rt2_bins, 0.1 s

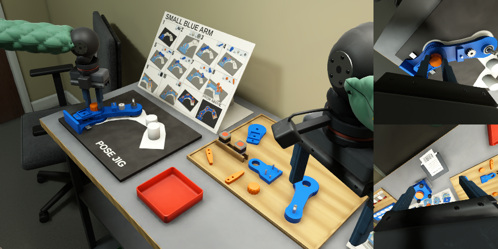R 526 -330 300, 0 0 -100, 32 95 0, 110. L 592 460 69, 0 0 -100, 56 -83 0, 30. Base. Camera 160 -435 663, 56 59 -58, 73 -68 1

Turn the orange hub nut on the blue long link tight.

0 128 128 128 128 128 128 0 128 128 128 128 128 87 254 128 128 128
